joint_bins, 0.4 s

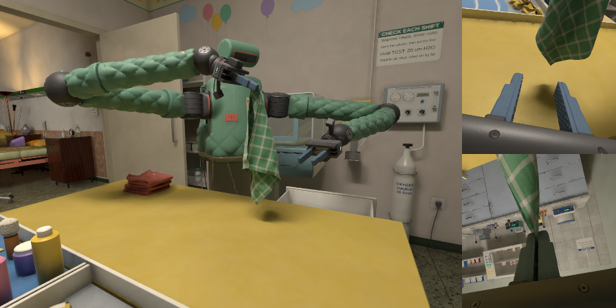R joints 98 58 -81 135 59 -51 -128, 670 -83 1226, 67 57 -47, -65 76 0, 2. L joints 76 66 -91 131 67 -13 9, 640 108 995, 41 -85 -34, -90 -43 0, 40. Torso joints 653. Base. Camera 1330 -298 1143, -97 20 -16, 21 98 -2

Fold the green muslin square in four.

128 128 128 128 128 128 128 0 145 127 109 123 169 136 89 92 128 128 128 128
